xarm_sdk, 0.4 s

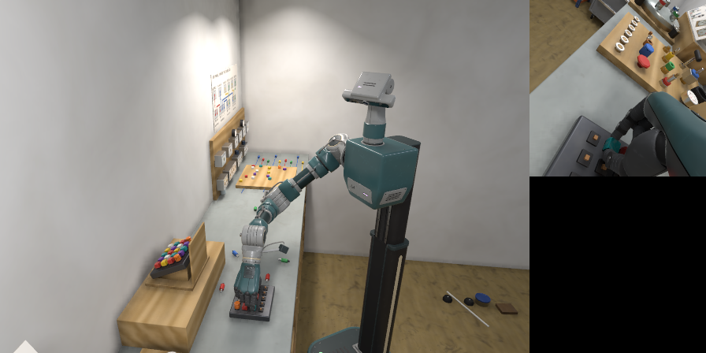R 570 109 42, 0 -1 -100, 56 83 -1, 5, tips 17 32 124, 16 59 125, 7 45 63, -10 43 56, -22 42 51. Base. Camera 907 941 866, -38 -84 -39, -91 42 0
arm.set_servo_cartesian([570.3, 109.5, 41.9, -179.7, 0.2, 145.9])
arm.set_gripper_position(43)
arm.move_thumb(16.5, 32.0, 123.5)
arm.move_index(16.0, 59.1, 125.0)
arm.move_middle(6.6, 44.7, 62.9)
arm.move_ring(-10.3, 43.1, 55.7)
arm.move_little(-21.9, 41.6, 51.2)
base.move(0.0, 0.0, 0.0)

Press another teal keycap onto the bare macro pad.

arm.set_servo_cartesian([570.1, 110.1, 43.9, -179.6, 0.2, 145.9])
arm.set_gripper_position(0)
arm.move_thumb(16.5, 35.5, 122.6)
arm.move_index(16.6, 54.6, 124.0)
arm.move_middle(6.5, 44.1, 63.5)
arm.move_ring(-10.5, 43.4, 55.3)
arm.move_little(-21.4, 41.1, 51.7)
base.move(-0.1, -0.1, 0.0)
